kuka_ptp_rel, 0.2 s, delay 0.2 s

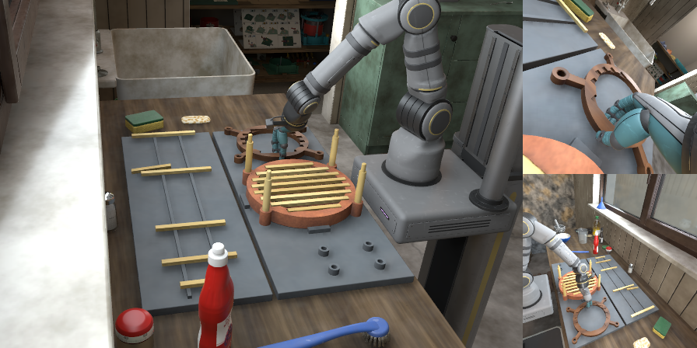R joints -15 11 -29 133 -42 37 111, 358 -147 37, 0 12 -99, 1 -99 -12, 17, tips 14 26 104, 20 56 105, 6 55 105. Torso joints 538. Base. Camera 793 1138 779, -25 -82 -51, -97 25 6

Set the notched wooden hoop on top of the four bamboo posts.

PTP_REL {A1 -0.98, A2 -6.00, A3 0.88, A4 -1.48, A5 0.81, A6 7.44, A7 -2.64}
GRIP(2.2)
